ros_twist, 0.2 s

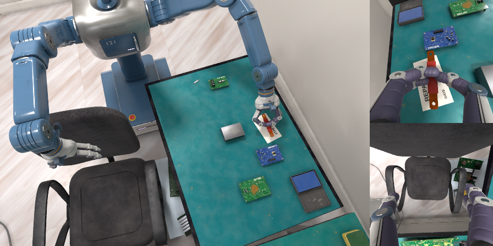R 657 -225 207, 0 0 -100, 0 100 0, 126, tips 0 -75 146, 12 74 147, -12 74 147. L 687 517 53, 64 6 -77, -16 -97 -20, 2, tips 0 15 131, 12 5 126, -12 -12 133. Camera 937 72 958, -37 11 -92, 29 96 0

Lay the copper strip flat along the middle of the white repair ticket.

right_twist: {linear: {x: 0.000, y: 0.000, z: 0.000}, angular: {x: 0.00, y: 0.00, z: 0.00}}
right_gripper: {position: 0.126}
right_thumb: {thumb_x: 0.000, thumb_y: 0.000, thumb_z: 0.000}
right_index: {index_x: 0.000, index_y: 0.000, index_z: 0.000}
right_middle: {middle_x: 0.000, middle_y: 0.000, middle_z: 0.000}
left_twist: {linear: {x: -0.020, y: 0.032, z: -0.100}, angular: {x: 0.02, y: -0.01, z: 0.18}}
left_gripper: {position: 0.000}
left_thumb: {thumb_x: 0.000, thumb_y: 0.000, thumb_z: 0.000}
left_index: {index_x: 0.000, index_y: 0.000, index_z: 0.000}
left_middle: {middle_x: 0.000, middle_y: 0.000, middle_z: 0.000}
